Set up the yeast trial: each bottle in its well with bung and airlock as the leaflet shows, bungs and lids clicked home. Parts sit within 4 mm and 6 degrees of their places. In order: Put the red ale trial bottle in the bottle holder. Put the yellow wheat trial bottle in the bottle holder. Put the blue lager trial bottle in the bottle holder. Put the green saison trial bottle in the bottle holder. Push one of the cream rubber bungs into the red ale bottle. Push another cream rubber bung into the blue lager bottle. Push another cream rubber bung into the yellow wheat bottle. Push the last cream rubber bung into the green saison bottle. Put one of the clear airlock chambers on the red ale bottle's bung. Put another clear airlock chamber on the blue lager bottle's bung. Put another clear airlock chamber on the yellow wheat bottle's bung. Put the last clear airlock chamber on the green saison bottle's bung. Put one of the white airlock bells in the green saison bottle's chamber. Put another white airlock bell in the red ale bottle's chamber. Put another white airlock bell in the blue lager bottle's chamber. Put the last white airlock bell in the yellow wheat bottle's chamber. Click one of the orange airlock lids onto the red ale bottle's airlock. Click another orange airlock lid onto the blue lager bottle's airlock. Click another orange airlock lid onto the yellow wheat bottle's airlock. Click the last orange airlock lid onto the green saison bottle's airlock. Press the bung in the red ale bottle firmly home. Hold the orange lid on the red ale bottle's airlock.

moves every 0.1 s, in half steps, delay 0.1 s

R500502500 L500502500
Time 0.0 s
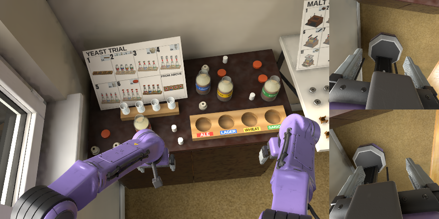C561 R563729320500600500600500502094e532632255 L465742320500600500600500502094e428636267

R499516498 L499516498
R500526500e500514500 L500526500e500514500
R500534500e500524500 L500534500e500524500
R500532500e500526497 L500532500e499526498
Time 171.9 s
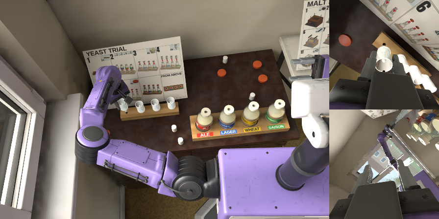C561 R589731404400500500500582443057e671683342 L421771400500600500583500556034e425688322

L512422495500532503500e495490475
L525402492497544503500e497486474
L539394491497554503500e498486476
L558396488497558503500e496496480
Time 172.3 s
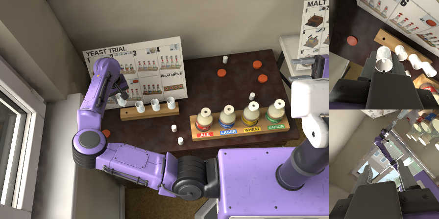C561 R589731404400500500500582443057e671683342 L423757400498600500592502539034e425686318

L577406483498560504500e494508484
L593424477497562505500e495514494
L604442475497562505500e497514503
L616464473498560504500e501506510
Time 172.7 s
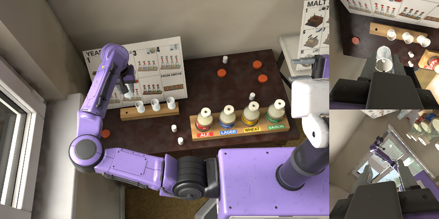C561 R589731404400500500500582443057e671683342 L438736397495600500600505497034e423687315

L623480472500556503500e506490513
L627494471498548501500e511474519
L629502470498540501500e516464526
L630508469498526501500
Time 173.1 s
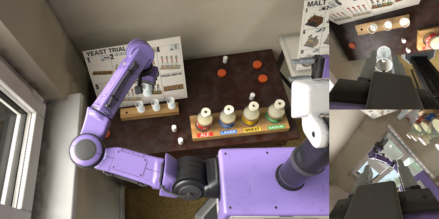C561 R589731404400500500500582443057e671683342 L461731392493600502593508464034e425684318

L632510470
L632510470
L632512470e547438547
L630512469e555440550
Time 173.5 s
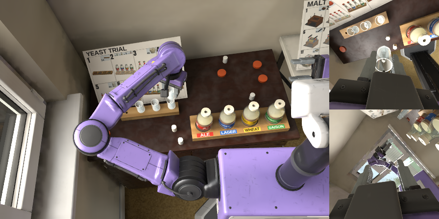C561 R589731404400500500500582443057e671683342 L481730387492600502590509457034e430675323

L629514470e559446552
L613528473
L593546477
L557554486e537480532
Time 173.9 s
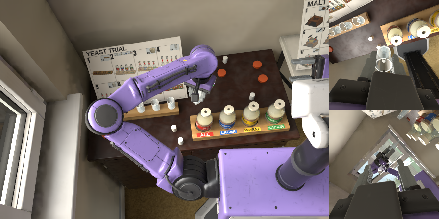C561 R589731404400500500500582443057e671683342 L507732381491600502590509457034e444663335

L526550494
L506536498
L499522498500500497500
L500512500
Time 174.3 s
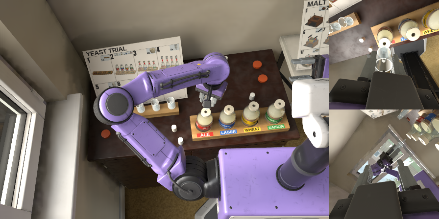C561 R589731404400500500500582443057e671683342 L512739380493600502590508457034e446662338

hold
hold
hold
L497518500
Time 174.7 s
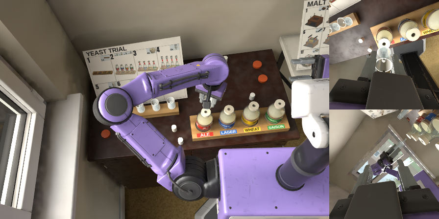C561 R589731404400500500500582443057e671683342 L512739380493600502590507457034e446662337

L497528500500500497500
L497536500
L497536500
L497536500
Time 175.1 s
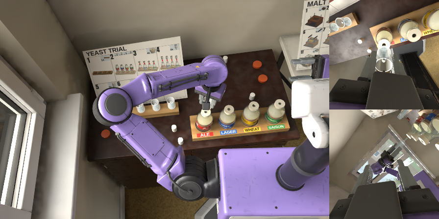C561 R589731404400500500500582443057e671683342 L511741380494600502590506457034e445664338

L498534501
L500534500
L498536501e499514511
L497534500
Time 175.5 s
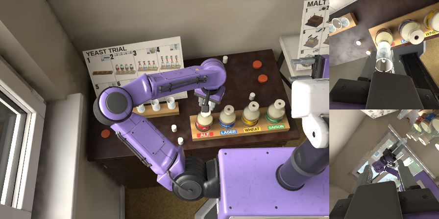C561 R589731404400500500500582443057e671683342 L511746380495600502590506457034e445665339

L497530500
L499522498
L500516500
hold
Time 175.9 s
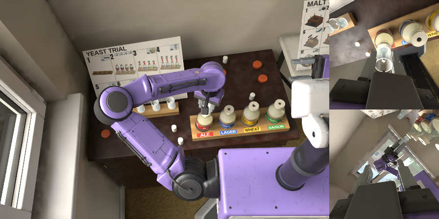C561 R589731404400500500500582443057e671683342 L511749380495600503590506457034e445667341

hold
hold
L500512500
L500510500500500500519
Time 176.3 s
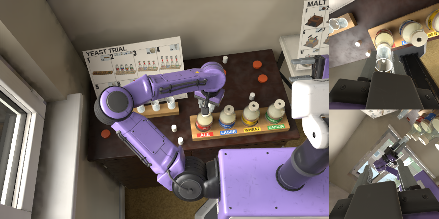C561 R589731404400500500500582443057e671683342 L511749380494600503590506457034e445667341

hold
hold
hold
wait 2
L500498500
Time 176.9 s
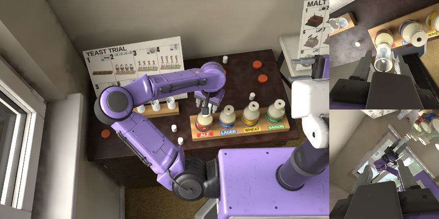C561 R589731404400500500500582443057e671683342 L511749380494600503590506457053e445667341

L500482500
L502454499500498500500
L494436500500496500505e494480471
L468434509500492500500e478492461
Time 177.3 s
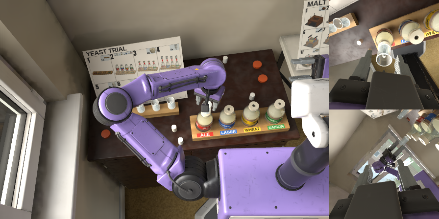C561 R589731404400500500500582443057e671683342 L511741380494600503590506458058e445664337

L435446518499488498497e460510453
L404472529499484498500e449528452
L388494534499482498500e449540454
L382508537499480498500e452548459
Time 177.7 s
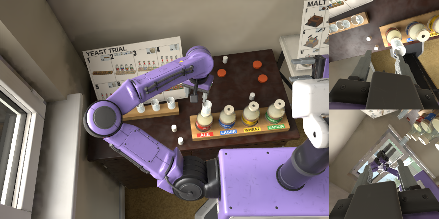C561 R589731404400500500500582443057e671683342 L496732385496600502594505466055e436668328

L382512537499480498500e458548462
L383512535498480501500e465546467
L383512535498480501500e471542472
L383516535500478500500e476540478
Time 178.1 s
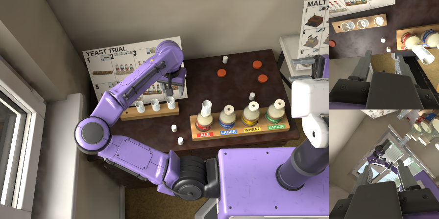C561 R589731404400500500500582443057e671683342 L477732391497600501597503476055e430675323

L382522537499478498500e480536483
L385536534500480500500e484534487
L389550533500480500500e488534495
L402570530500480500500e490536501
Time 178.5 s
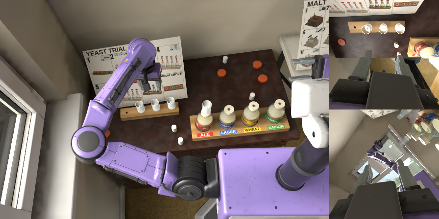C561 R589731404400500500500582443057e671683342 L456735397498600500599502489055e426682319

L413590526500480500500e493532504
L433608520500482500500
L450618516500482500500
L471618509500486500500
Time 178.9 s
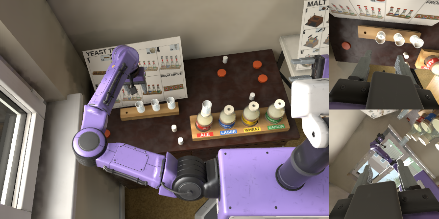C561 R589731404400500500500582443057e671683342 L441752402500600499600500503055e425688321

L483610504503490500500
L493586501503494500500
L497562500
L499536498
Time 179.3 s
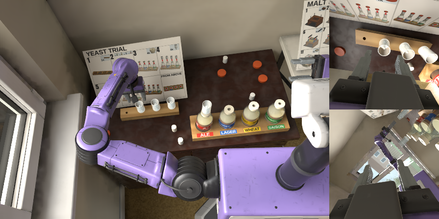C561 R589731404400500500500582443057e671683342 L438767403500600500600500508055e425690323

L500520500
L500512500
hold
hold
L502522499
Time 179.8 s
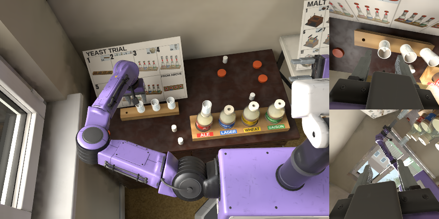C561 R589731404400500500500582443057e671683342 L438769402500600500600500508055e425691323

L502536496
L502558496
L500570497e503514516
L502568499
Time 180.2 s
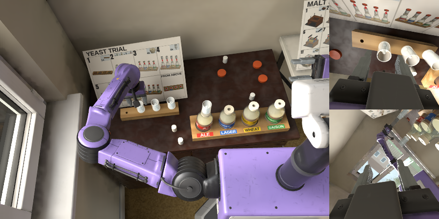C561 R589731404400500500500582443057e671683342 L439774402500600500600500508055e425691324

L500552500
L500532500
hold
hold
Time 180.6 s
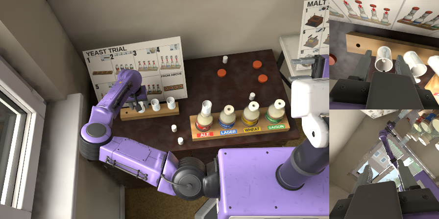C561 R589731404400500500500582443057e671683342 L439782402500600500600500508055e426693327

hold
L500510500500500500460
L500510500500500500460
L502510499500500500460
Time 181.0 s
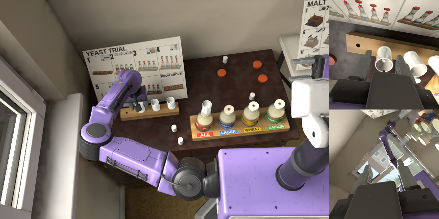C561 R589731404400500500500582443057e671683342 L439782402500600500600500508040e426693327

L500510500500500500490
L500504500500500500490
L500496500500500500490
L500482500
L502470499
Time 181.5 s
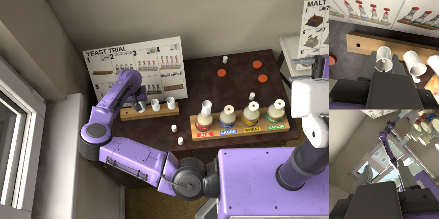C561 R589731404400500500500582443057e671683342 L439781402500600500600500508034e426693326

L500464500
L500472500
L500486500
hold
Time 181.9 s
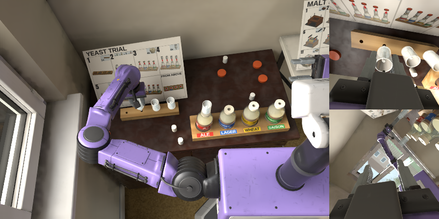C561 R589731404400500500500582443057e671683342 L439773402500600500600500508034e425692324

hold
hold
L500498500500502500500
L500482500500506500500
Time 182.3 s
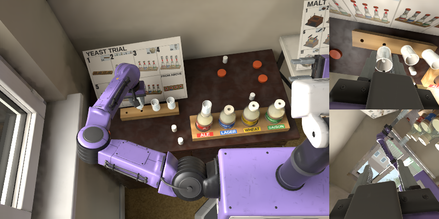C561 R589731404400500500500582443057e671683342 L439772402500600500600500508034e425691324

L500454500500510500500
L502430499500514500500e495496481
L503406500500520500500e497490484
L507396499499524498500e500484487
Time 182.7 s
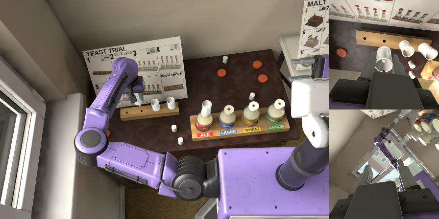C561 R589731404400500500500582443057e671683342 L439761402500600501600500501034e424691321

L523394502497526500500e507470499
L541398505498528501500
L566414510498528501500
L587432513498530501500
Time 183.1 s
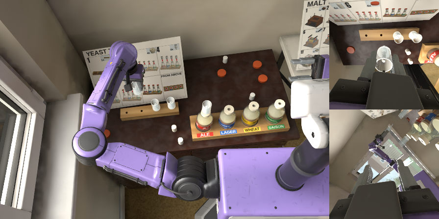C561 R589731404400500500500582443057e671683342 L445738403500600500598500482034e426684321

L605458516500530500500
L615480516500530500500e534456544
L621498513499530498500e536464546
L623506509499532498500e538468549
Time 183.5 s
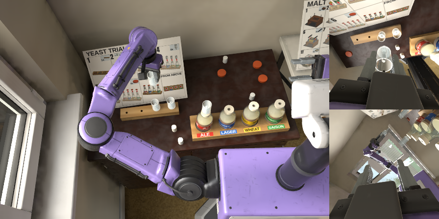C561 R589731404400500500500582443057e671683342 L463731405499600500594501465034e431676326

L622510502500532497500e540470545
L623510494502532499500e539474540
L622510481502530499500
L620510472502530499500
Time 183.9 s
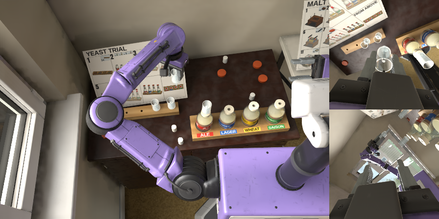C561 R589731404400500500500582443057e671683342 L488731405499600500583501445034e440669337

L617510462500530497500
L612512453499530498500e537480526
L610512444499528498500e536482524
L608512438499526498500e538482523
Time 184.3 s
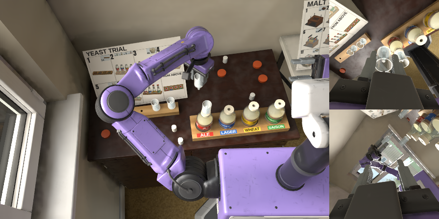C561 R589731404400500500500582443057e671683342 L507731398499600500573501432034e446665341

L606510437500526497500e544476521
L602512438500524497500e546478521
L587528445502520499500e545486525
L566546457500516500500
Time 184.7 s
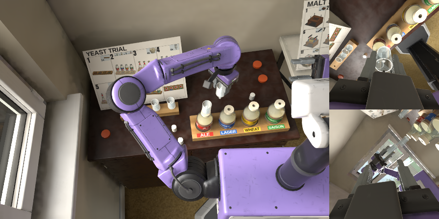C561 R589731404400500500500582443057e671683342 L528732386499600500560501420034e457660346

L538554476
L516548491
L502532499500500497500
hold
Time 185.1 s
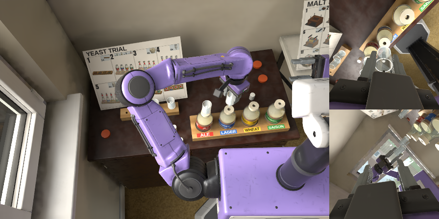C561 R589731405400500500500582442057e671683342 L533738383499600500557500418034e460661349

L500510500
hold
hold
L500510500
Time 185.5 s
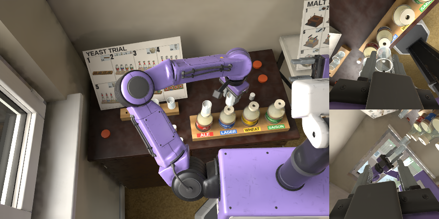C561 R589731404400500500500582443057e671683342 L533739383500600500557500418034e460661349

hold
L499516498
L499524498
L500532497
L502536499
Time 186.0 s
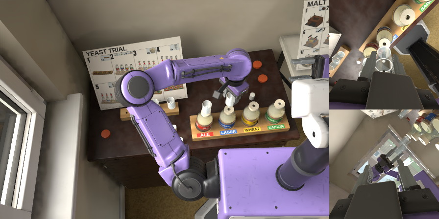C561 R589731404400500500500582443057e671683342 L533740383500600500557500418034e460662350

L502538499
L500538500
L499536498e498516510
L500536500
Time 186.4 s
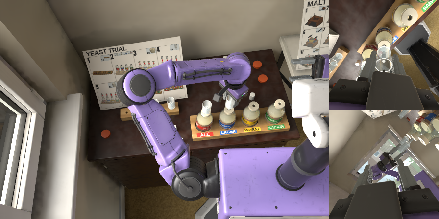C561 R589731404400500500500582443057e671683342 L533745382500600500557500418034e460663351

L499534498
L500532500
L500528500
L500520500
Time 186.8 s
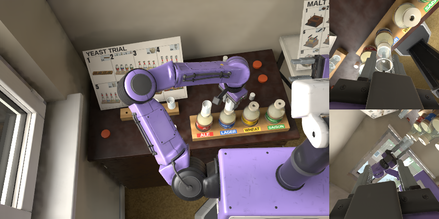C561 R589731404400500500500582442057e671683342 L533750382500600500557500418034e461666353

hold
hold
hold
hold
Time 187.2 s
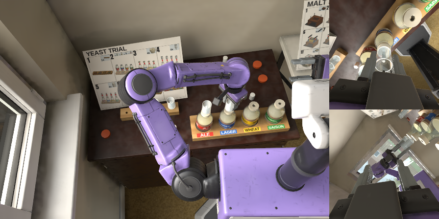C561 R589731404400500500500582443057e671683342 L533750382500600500557500418034e461666353

hold
L500514500
L500510500500500500519
hold
hold
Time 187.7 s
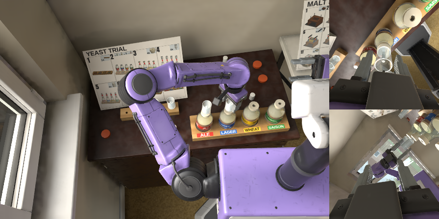C561 R589731404400500500500582443057e671683342 L533750382500600500557500418053e461666353

hold
hold
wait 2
L500498500
L498480501
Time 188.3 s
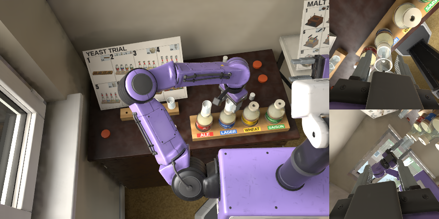C561 R589731404400500500500582443057e671683342 L533750382500600500557500418053e461665353

L497450503500498500500
L490432506500494500505e487476472
L463448528500486500500e475490474
L434480553500478500497e463510481
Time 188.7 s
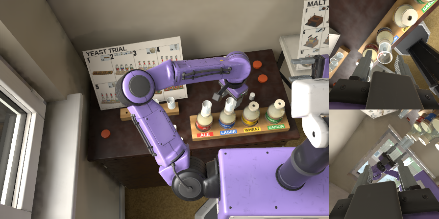C561 R589731404400500500500582443057e671683342 L533741383500600501558500418058e459662349

L413516571498472501500
L405536577498470501500
L401548572498468501500
L399550566500466500500e462536492
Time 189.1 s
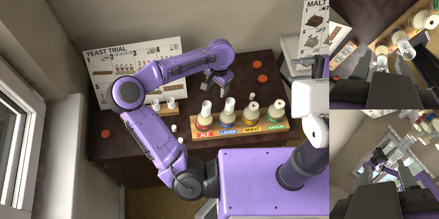C561 R589731405400500500500582442057e671683342 L516740396500600500572500430055e451666346

L394552555500466500500e458538488
L388552544501466502500e456536482
L384552530501466502500e454532473
L384552517501466502500e450534466
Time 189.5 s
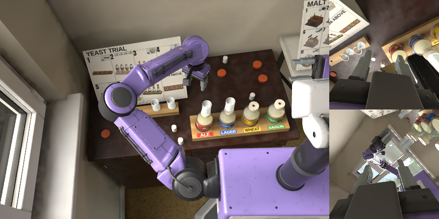C561 R589731404400500500500582442057e671683342 L499746405500600499584499445055e445671345

L382552503501468502500
L381550493501468502500
L381548485500470500500
L383550486500472500500e455544449
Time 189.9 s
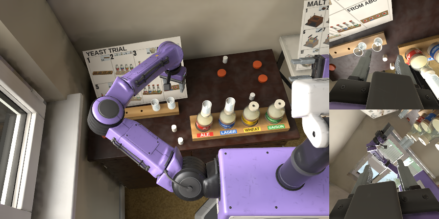C561 R589731404400500500500582443057e671683342 L477754406500600500593500464055e436678337

L402560486500476500500
L426570489500482503500
L458566494500490503500
L482554497
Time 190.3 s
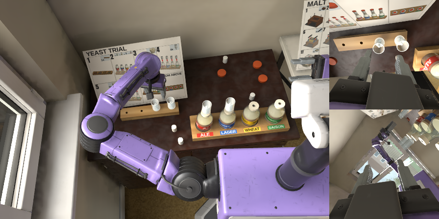C561 R589731404400500500500582443057e671683342 L459763404501600500598499480055e429685329

L497534500
hold
hold
hold
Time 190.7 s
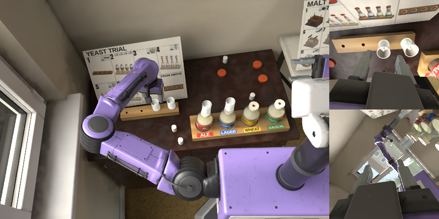C561 R589731404400500500500582443057e671683342 L456769403500600500598500481055e429687330

L500520500
L499534498
L499556498
L499568498502498499500
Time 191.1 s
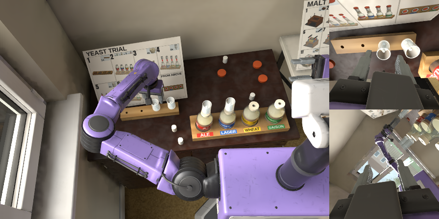C561 R589731404400500500500582443057e671683342 L456772403500600500598500481055e429687330

L499564498
L500550500
L500530500
hold
